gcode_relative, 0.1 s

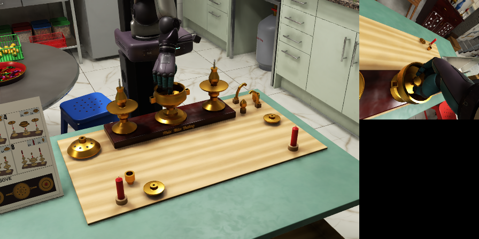R 421 -47 145, 0 0 -100, 85 -52 0, 18, tips 12 22 125, 19 66 127, 7 44 70, -10 42 62, -22 41 56. Base. Camera 1680 -517 809, -80 32 -50, 39 92 -3

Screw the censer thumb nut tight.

G91 G1 X0.0 Y0.0 Z0.0 A0.0 B0.0 C0.0 S8.5
M100 (thumb) -2.7 2.8 0.1
M100 (index) 3.0 -2.7 0.1
